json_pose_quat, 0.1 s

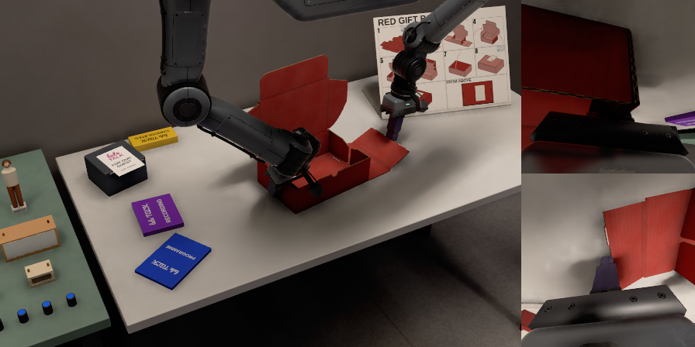R 291 -347 38, -3 15 -99, -23 96 15, 0. L 202 40 23, 46 12 -88, -24 97 0, 13. Base. Camera -1036 553 1045, 76 -29 -59, -36 -93 -1
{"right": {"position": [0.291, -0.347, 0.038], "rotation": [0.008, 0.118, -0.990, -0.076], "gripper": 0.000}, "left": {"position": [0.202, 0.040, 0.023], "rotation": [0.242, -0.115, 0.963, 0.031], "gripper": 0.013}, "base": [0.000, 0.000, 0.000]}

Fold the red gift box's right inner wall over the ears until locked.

{"right": {"position": [0.286, -0.328, 0.057], "rotation": [0.014, 0.117, -0.985, -0.129]}, "left": {"position": [0.204, 0.041, 0.018], "rotation": [0.261, -0.119, 0.957, 0.031], "gripper": 0.004}}
